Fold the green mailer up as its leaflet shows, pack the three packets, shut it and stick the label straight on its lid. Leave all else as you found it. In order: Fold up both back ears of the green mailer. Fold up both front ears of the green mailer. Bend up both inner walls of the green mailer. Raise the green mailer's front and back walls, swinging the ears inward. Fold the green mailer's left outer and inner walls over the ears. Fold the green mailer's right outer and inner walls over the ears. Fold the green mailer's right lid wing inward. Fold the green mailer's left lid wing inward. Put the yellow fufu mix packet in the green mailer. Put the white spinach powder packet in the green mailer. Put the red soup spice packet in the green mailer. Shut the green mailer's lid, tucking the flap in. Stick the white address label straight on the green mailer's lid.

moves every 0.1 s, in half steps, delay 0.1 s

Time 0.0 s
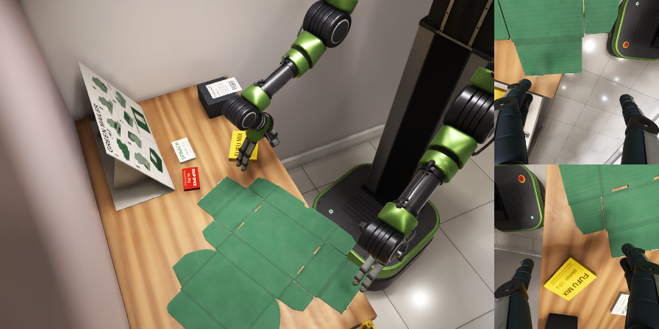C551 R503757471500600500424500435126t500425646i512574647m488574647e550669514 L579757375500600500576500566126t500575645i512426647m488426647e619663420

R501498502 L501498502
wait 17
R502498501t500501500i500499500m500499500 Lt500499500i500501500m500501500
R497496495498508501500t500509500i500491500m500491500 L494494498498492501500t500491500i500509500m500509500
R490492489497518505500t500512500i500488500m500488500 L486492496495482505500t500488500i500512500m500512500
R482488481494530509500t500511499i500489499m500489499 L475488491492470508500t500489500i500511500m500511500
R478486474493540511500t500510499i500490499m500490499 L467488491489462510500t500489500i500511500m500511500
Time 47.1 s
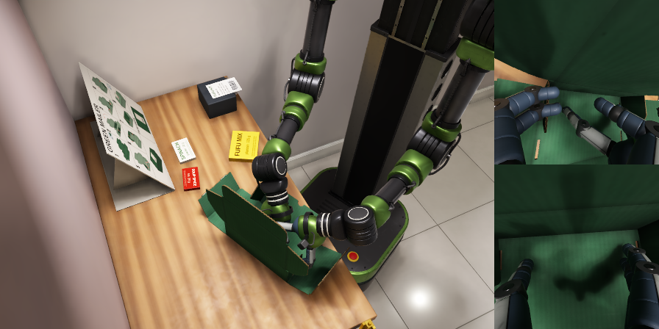C551 R505778404469590469424496565126t500425645i512574647m488573647e540724513 L517761385440577478430464562043t500532630i512470630m488474628e621725449

Lm500490505
Lm500489506
Rm500495502 Lm500488506
R500522508t500508502i500496500m500493501 Lm500487506
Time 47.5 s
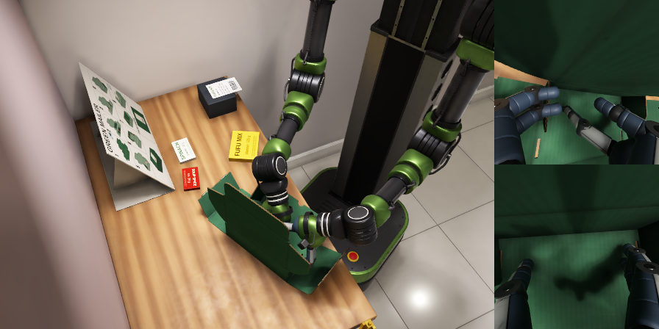C551 R505778404469590469424496565126t500425645i512574647m488573647e540724513 L518761385441577478430464562043t500532630i512470630m488474628e621725450

R498508508t500513500i500488500m500488500 Lm500486506
R500492508i500488500 Lm500485506
R502478515503500495500t500515501i500489499m500486500
R504464524502500486500t500515501i500489499m500487500 Lm500485506
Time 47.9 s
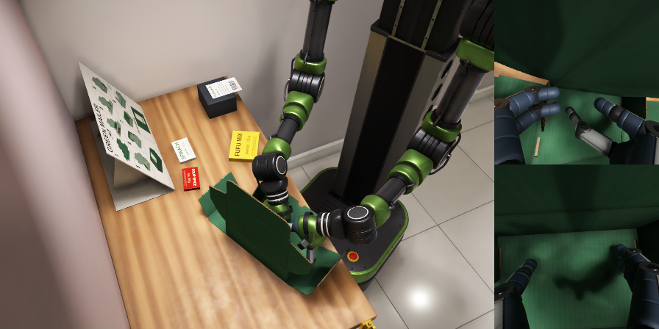C551 R505777405469590470424495565113t500433645i512562647m488564647e540724513 L517761385441578478430464562044t500532630i512470630m488471629e621725450

R505446535500500475500t500513500i500488500m500488500
R509436546499500467500t500512500i500487500m500487500 Lm500485506
R509430552498500462500t500512498i500487496m500487498
R510430556496498460500t500513493i500488491m500487493
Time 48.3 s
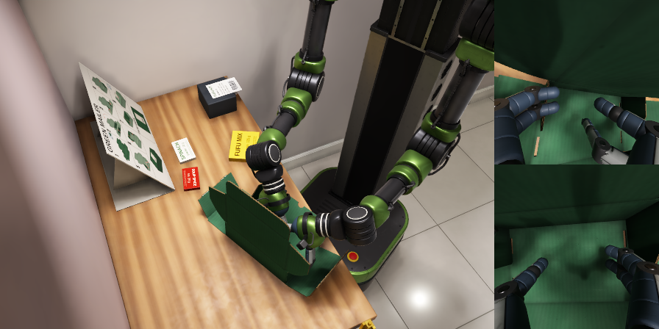C551 R507770410481593470424505565081t500450645i512547646m488549646e540725516 L517761385441577478430464562045t500532630i512470630m488470631e621725449

R510430556496496460500t500513487i500486485m500487486
R508432556494496459500t500513491i500493496m500492495
R507436558494494459500t500515496i500491499m500490498
R506440557494494459500t500503495i500498496m500497495
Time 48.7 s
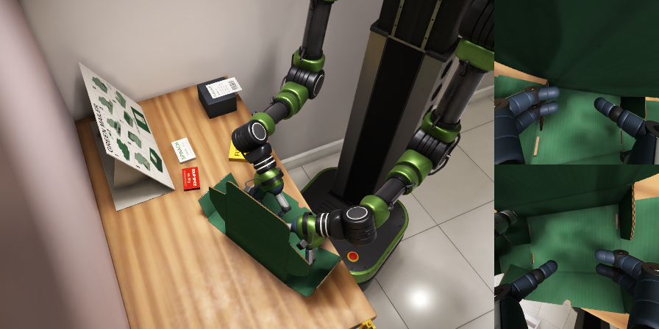C551 R508759419502595467426523563050t500467634i512533636m488534637e540725520 L517761385441577478430465562046t500532630i512470630m488469631e621725449

R506450557496494462500t500503498i500497497m500497497
R504464557497494466500t500495497i500504497m500504497
R504492557498496477500t500502497i500498497m500498497
R501516552t500498498i500501498m500501497
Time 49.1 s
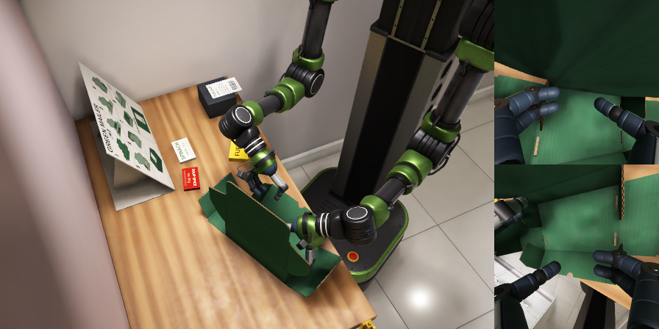C551 R510752427521591465431539560045t500469631i512531633m488531633e539726522 L517761385441577477430465562046t500532630i512470630m488469631e621725449

R500522537500498494500m500500498 Lm500487504
hold
hold
hold
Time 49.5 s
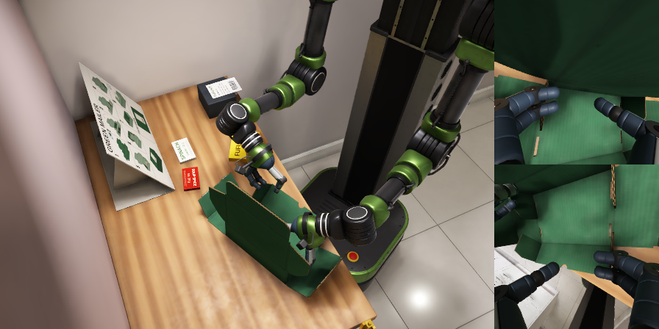C551 R510754433525590465432542559045t500468630i512530631m488531631e541726526 L517761385441577477430465562046t500532630i512470630m488469631e621725449

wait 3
Lm500487503
R501502498
Lm500488503
hold
hold
R503512497500502500500
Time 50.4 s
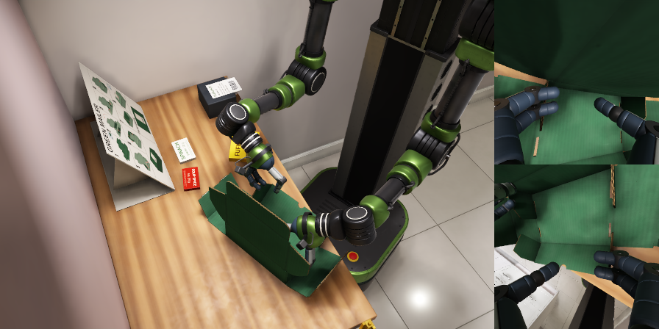C551 R510754433525590465432542559045t500468630i512531631m488531631e541726526 L517761385441577477430465562046t500532630i512470630m488469631e621725449

R504520493500504500500
R496522484498506501500
R484514473
R469512461495504505500
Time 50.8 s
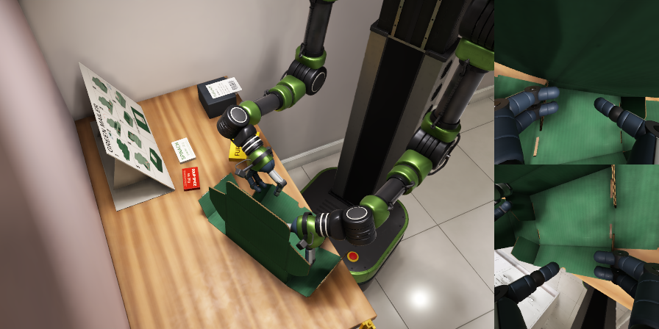C551 R510757432524590464433542561045t500468630i512531631m488530630e541726526 L517761385441577477430465562046t500532630i512470630m488469631e621725449

R459514452494504507500m500502501 Lm500489504
R454524447492504506500
R452530446492506506500m500503502
R457536451492506506500m500504502
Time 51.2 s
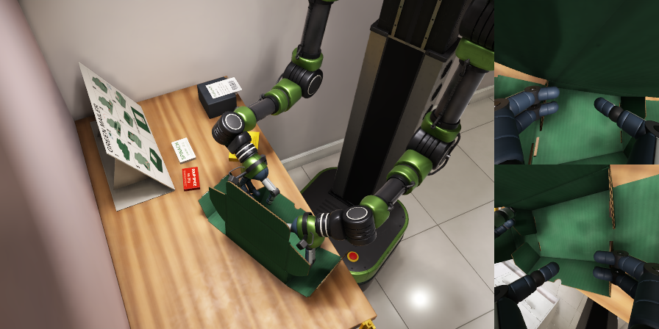C551 R504758425521590461433542561044t500468630i512531631m488529629e538725522 L517761385441577477430465562046t500532630i512470630m488469631e621725449

R463540459492504506500
R474540472493504504500m500504502
R486536484m500504502
R494528492m500505502
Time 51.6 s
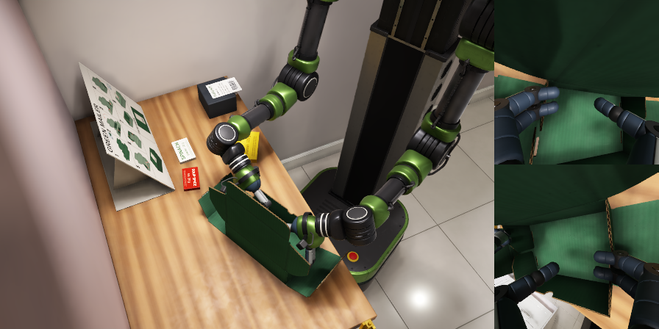C551 R498764419517589458433542561045t500468630i512531631m488529630e534724517 L517761385441577477430465562046t500532630i512470630m488469631e621725449

hold
Ri500501500
Rm500506503 Lm500490504
Rm500507503
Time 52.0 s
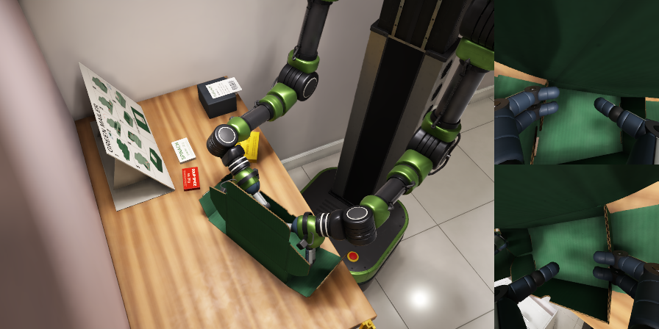C551 R497764418516589458433541561044t500468630i512530630m488528629e534724517 L517761385441577477430465562046t500532630i512470630m488469631e621725449

Ri500502501
Rm500508504
L501514502
Ri500503501m500509504 L501502502
L503482503
Ri500503502m500509504 L505456503m500491504
L510436503506502502500t500507508i500493508m500485509
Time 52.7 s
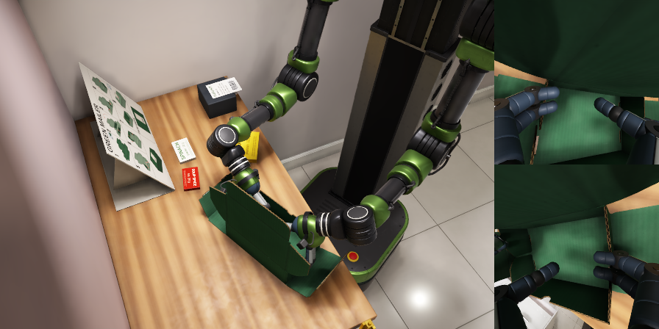C551 R497764418515589458433541562044t500468630i512530630m488529630e534724517 L517760385441577478430464562047t500532630i512470630m488466633e621725449

Rm500508503 L521434499511504499500t500514516i500489515m500490512
Ri500505503 L534444497519510492500t500520514i500483513m500491509
Rm500507502 L550450490528514487500t500515507i500482508m500492505
L562450485536518483500t500511502i500487503
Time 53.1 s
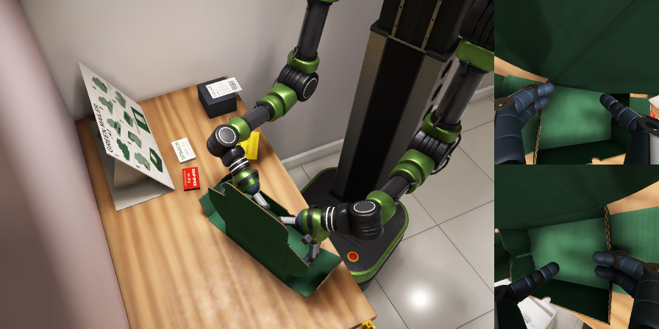C551 R497764418515589458432540561045t500468630i512529630m488532632e534724517 L520751385441579483431462562076t500546644i512457644m488450645e621725448

Ri500506503 L567450481540522482500
L571454473542522482500
Rm500506501 L577458458541522486500
Ri500507503m500505501 L583466445538520489500
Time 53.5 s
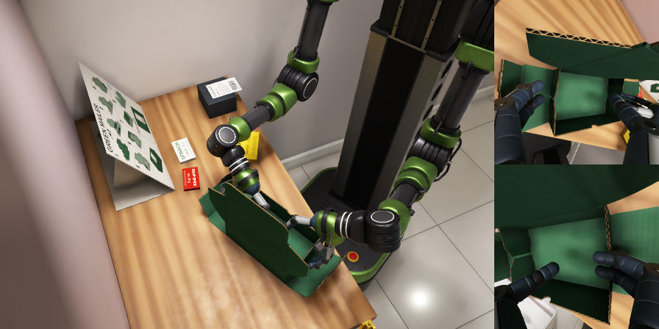C551 R497764418515589458432540561045t500468630i512529630m488532632e534724517 L529744383447585505434456561095t500557646i512445647m488444646e617723440

L579476436533516494500
Ri500507504m500504501 L565484441526512496500
Ri500507504 L542492459517508498500
Rm500503501 L522496479
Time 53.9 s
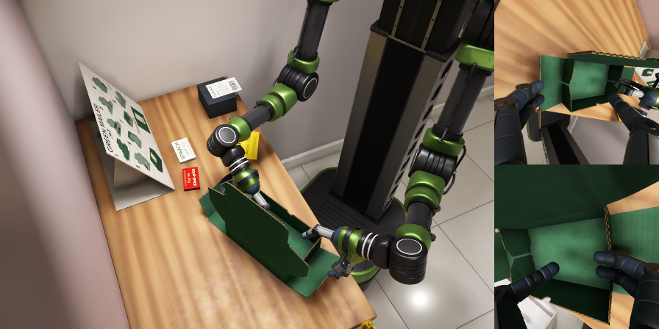C551 R497764418515589458432540561046t500468630i512530630m488533631e534724517 L541740375452584525438447558096t500557646i512444647m488444646e615719427

Ri500508504
Rm500502501
hold
Rm500502501
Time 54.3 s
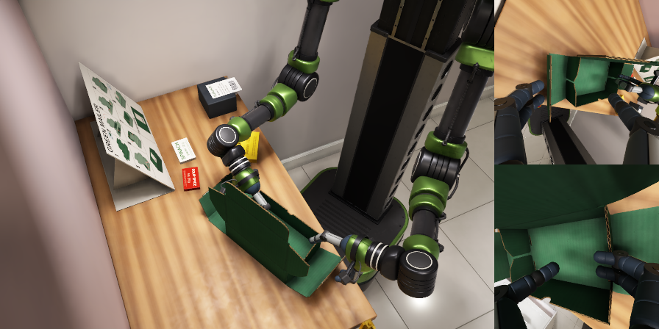C551 R497764418515589458432540561046t500468630i512530631m488533631e534724517 L544739372453583529438445557096t500557646i512444647m488444646e615718424

hold
Rm500502501 Lt500503500i500497500m500497500
Rm500501502 Lt500509501i500491501m500492501
Lt500514501i500486501m500486501
Lt500512500i500486500m500486500
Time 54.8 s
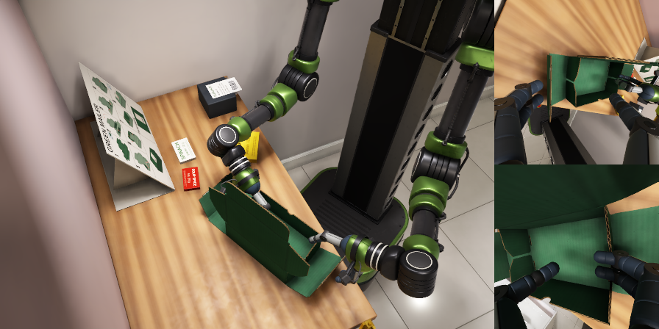C551 R497764418515589458432540561046t500468630i512530631m488531631e534724517 L544739372453583529438445557103t500561646i512441647m488440647e615718424

Ri500508503 Lt500509499i500491499
hold
hold
Rm500504501
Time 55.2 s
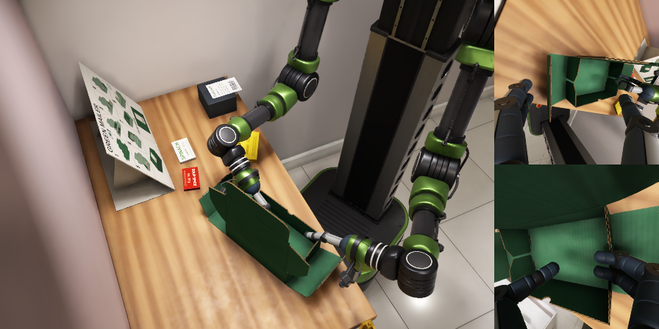C551 R497764418515589458432540562045t500468630i512531631m488530631e534724517 L544739372453583529438445557126t500574646i512427647m488427647e615718424

Lt500498500i500501500m500501500
L498516501t500490500i500510500m500510500
Rm500504501 L494538500503500503500t500488500i500512500m500512500
Ri500506503 L491570502507500506500t500489499i500511499m500511499
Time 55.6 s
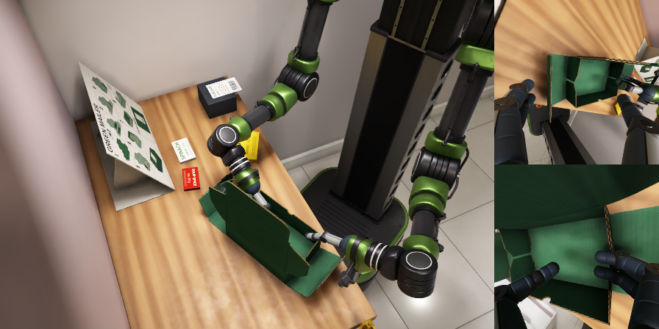C551 R497764418514589458432540562046t500468630i512532631m488530631e534724517 L544740372453583529438445557119t500569646i512433647m488433647e615718424

L487598501509502506500t500494500i500502500m500502500
L484614504509502506500t500492501i500506501m500505501
L479622509509502506500t500496500i500505500m500505500
Rm500504502 L472606521t500493501i500506501m500506501
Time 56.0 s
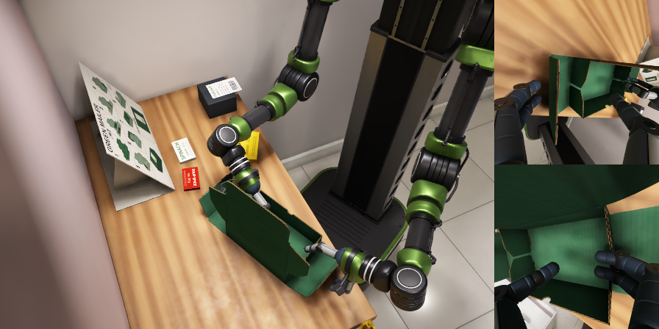C551 R497764418514589458432540562046t500468630i512532631m488531631e534724517 L542752372451581533440441555103t500559646i512440647m488439647e615717423

Ri500505504 L465582532503500503500t500501499i500499499m500499499
L462536535500494508500t500497500i500502500m500502500
L469492533499488518500t500488500i500509500m500509500
L474462528499484527500t500501500i500500499m500501500
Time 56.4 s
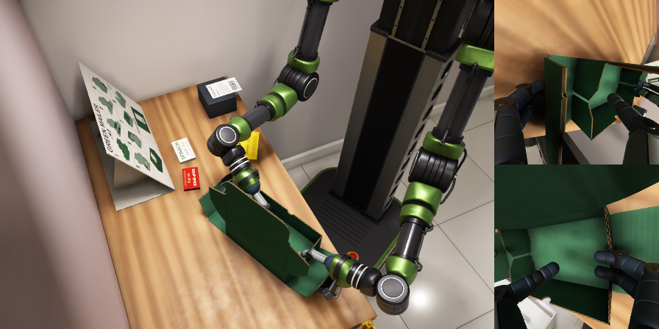C551 R497764418514589458432540562045t500468630i512531631m488531631e534724517 L538766376448578535442438553095t500556646i512444647m488443647e613717423

Ri500506503 L478448529502482532500
L478452527504484532500t500508499
L479460525507486529500i500498500m500498499
L480470522509488527500
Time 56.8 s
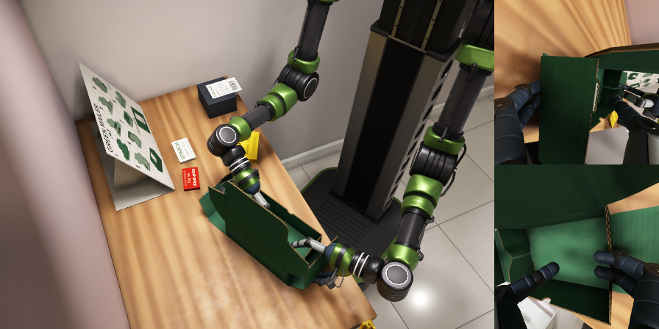C551 R497764418514589458432540562045t500468630i512530631m488531631e534724517 L533759380433568530448429547096t500556646i512443646m488443647e617721431

Ri500507503 L478476521512488526500
L477484523510490523500
L475492524506490518500i500501501m500504501
Ri500507502 L480496520503492513500i500501500m500505501
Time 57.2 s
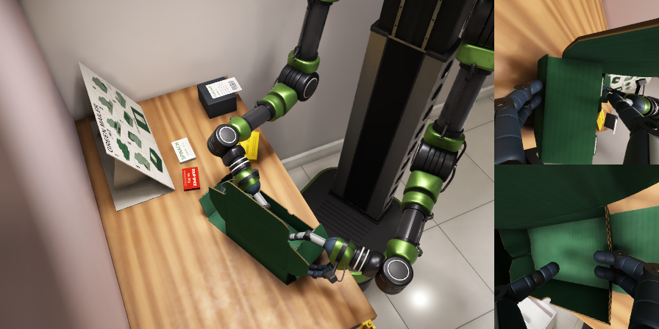C551 R497764418515589458432540562045t500468630i512530631m488531631e534724517 L530755383424559529455421541099t500557645i512442646m488440646e619722435

Rm500504501 Li500501500
L492500508i500501500m500505501
Lm500505501
L497500503
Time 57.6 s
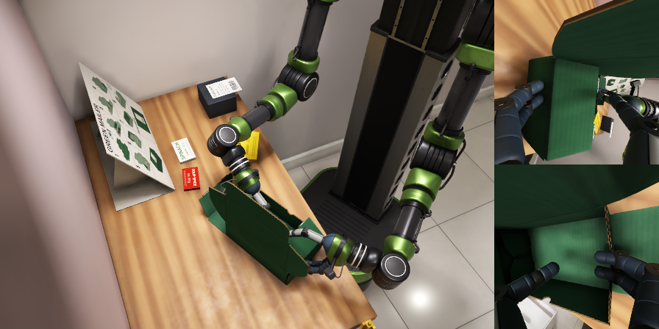C551 R497764418515589458432540562046t500468630i512531630m488531630e534724517 L528755385420554527458418539097t500557645i512444647m488442646e619723438

Rm500504502 Lm500505501
Ri500506503 Lm500505501
hold
L500502500
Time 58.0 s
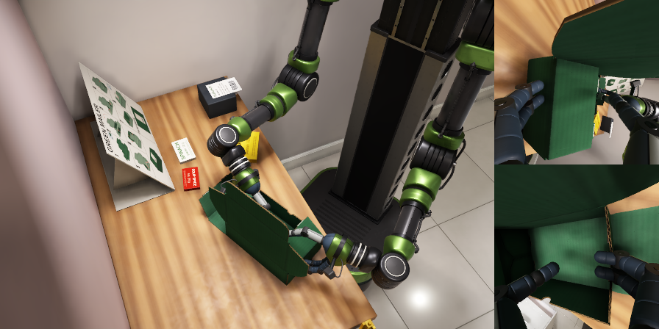C551 R497764418514589458432540562046t500468630i512531630m488531631e534724517 L528755386420554527458418539096t500557645i512444647m488444646e619723438

L501508498498500499500
L503512497497500497500t500497500i500502500
Rm500503502 L503516497495500495500t500493501i500505501m500505501
L503516497496500493500
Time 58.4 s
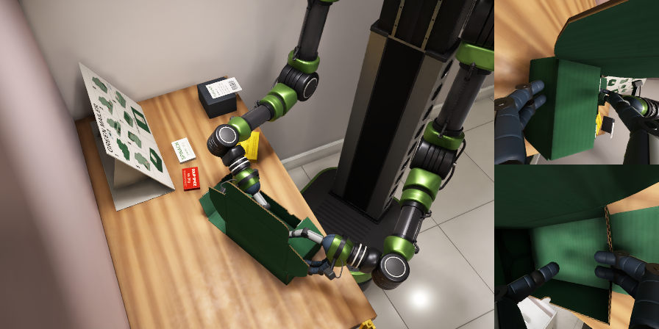C551 R497764418514589458432540562046t500468630i512531630m488531631e534724517 L528755385420554527458419540094t500557645i512444647m488446647e619723438

L503514497495500495500t500494500i500505500m500504500
L501514498494500492500t500496500i500504500
Ri500505504 L499512502489500489500t500496500i500504500m500504500
L495512505482500483500t500495500i500505500m500505500
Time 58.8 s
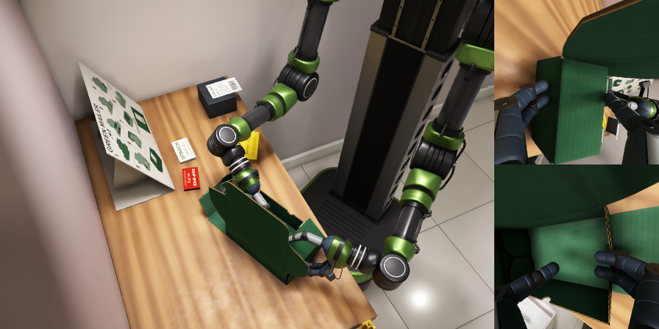C551 R497764418515589458432540562046t500468630i512531630m488531631e534724517 L529758384422558525455421542082t500549646i512450647m488450647e619723438

L494512509477498477500
L491512510474496474500t500495500i500504500m500505500
L489514511470496473500t500495500i500505500m500505500
Ri500507503 L489514511466496472500t500495500m500505500
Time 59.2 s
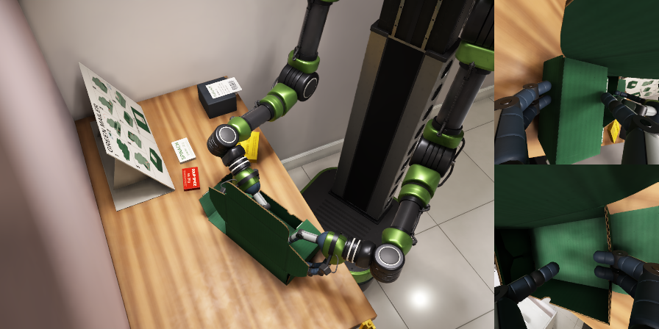C551 R497764418515589458432540562045t500468630i512530631m488531631e534724517 L528760385430569517445433550072t500544646i512455647m488455647e620724440

L489514511464494472500t500495499i500505499m500506499
L491516512462494473500t500495499i500505499m500506499
L491516510460494473500t500494499i500505499m500506500
Rm500504501 L494518509459494475500t500494499i500504500m500506500
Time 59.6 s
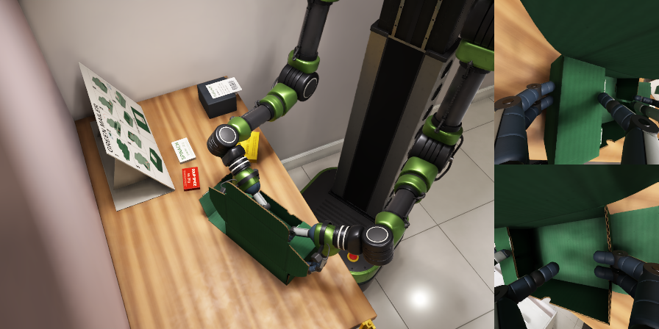C551 R497764418515589458432540561045t500468630i512530631m488531631e534724517 L527763386441581500435452560063t500540645i512461646m488459646e621725445

L494522507460494479500t500494500i500504500m500507500
Ri500508503 L497524505461494483500t500493500i500505500m500507500
L497524503464494488500t500493500i500506500m500508500
L498524501467496491500t500493500i500506500m500508500
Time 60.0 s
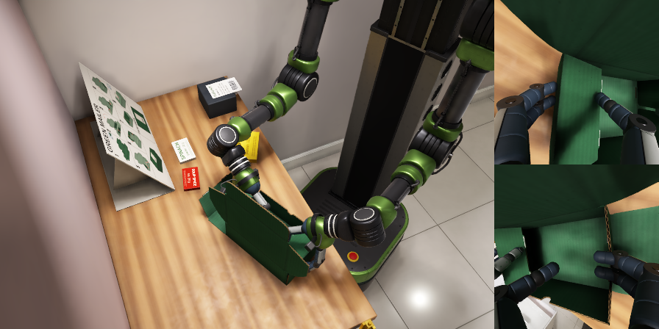C551 R497764418515589458432540561045t500468630i512530631m488531631e534724517 L526766387451585481429474565054t500535645i512465646m488463646e622726450

L498526499472496495500t500493499i500507499m500509499
Ri500507502 L498526499476498496500t500492498i500508499m500509499
L501526498480498499500t500492498i500508499m500510499
Rm500503502 L503524497482500497500t500492499i500508499m500510499
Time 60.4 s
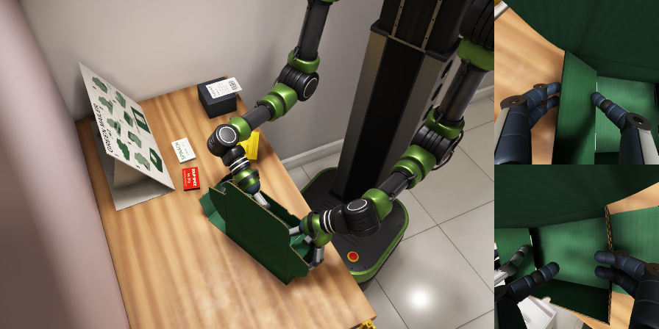C551 R497764418514589458432540561046t500468630i512531631m488531631e534724517 L526769386454582467427486567042t500529644i512470646m488469646e625726454

L503522495484500498500t500492499i500509499m500510499
R503514503i500506503 L503522495485500496500t500492499i500510499m500510499
R503508503 L503520495487500494500t500492498i500510498m500510498
R503504503m500503501 L503518497486500496500t500491498i500510498m500510498
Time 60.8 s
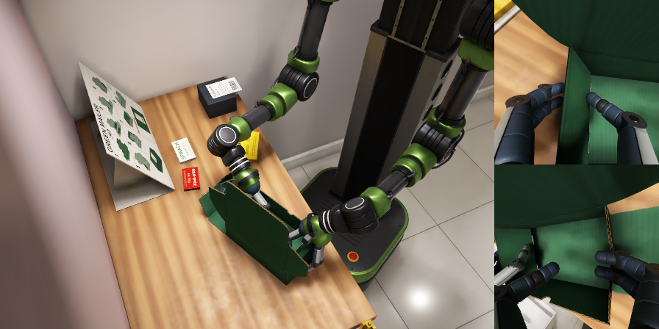C551 R497764418515589458432540561046t500468630i512532630m488531631e534724517 L527772385455580459427494568028t500522643i512477645m488476645e626726456

R503498503i500505503 L503516495487500503500t500491498i500510498m500510498
R501496502m500502501 L504518493489498510500t500491498i500510498m500509499
Ri500503502 L501522490493498519500t500490498i500510498m500510499
R501498502i500502501m500499500 L499524489496498524500t500490497m500509498
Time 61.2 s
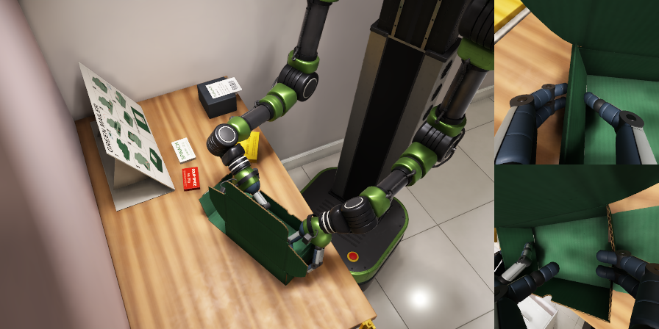C551 R497764418516589457432541561048t500468630i512534632m488533632e534724517 L527774384455577454427498568020t500518643i512481644m488481645e628726457

Ri500501500 L498524493492498523500t500495499i500505499m500506499
Ri500499499 L501522498490498516500t500500501i500502501m500503500
Ri500498499m500499499 L502520501488500507500t500503502i500499501m500501500
Ri500497498m500499499 L504520499487500501500t500494498i500505499m500506498
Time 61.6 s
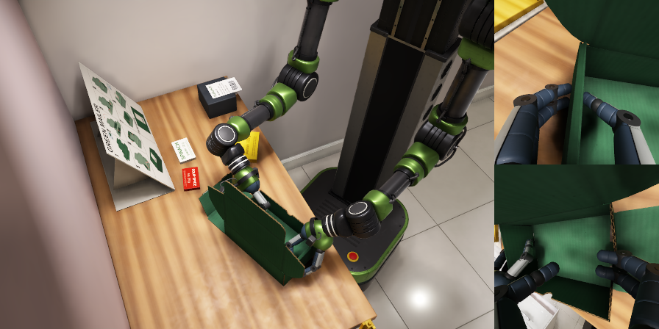C551 R497763418517589457433542561048t500468630i512535633m488533632e534724517 L527775383448570451426493567012t500514642i512485644m488484645e629726459

Ri500497499m500499499 L504518499489502495500t500485493i500511496m500512496
Ri500498499 L504514499489502493500t500485493m500512496
Ri500498499 L504508499492502492500t500487494i500512496m500513496
L505504497495502495500t500487494i500512496m500513496
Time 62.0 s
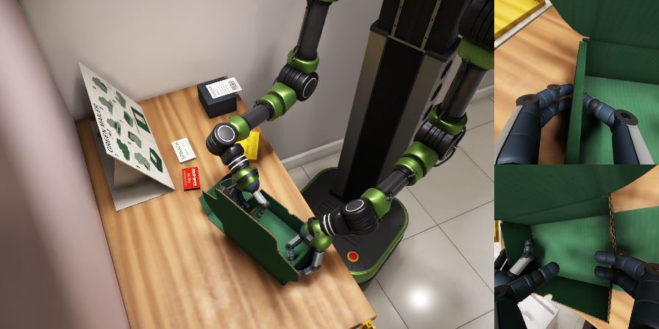C551 R497763418517589457433542561045t500468630i512531631m488530630e534724517 L527776382452571448426500567004t500509641i512488644m488488644e629726458

Lt500486493m500513495
Rm500501501 L505504497501500502500t500484492i500513495m500513495
Lt500483492m500514495
Ri500500501 L506504500503500503500t500482491i500514494m500514494
